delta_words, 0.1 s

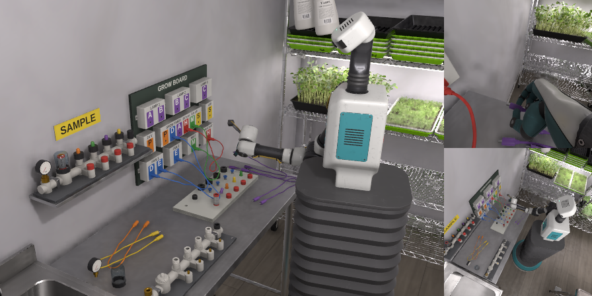R 76 926 2027, -43 87 26, 53 0 85, 1, tips 18 33 107, 19 55 109, 6 44 64, -10 41 57, -22 41 51. Base. Camera 975, 0 40 92, 100 0 0

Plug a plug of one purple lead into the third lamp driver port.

R up 15 close 1t500503497i501492496m500501499r499501500l500501499 B500500500
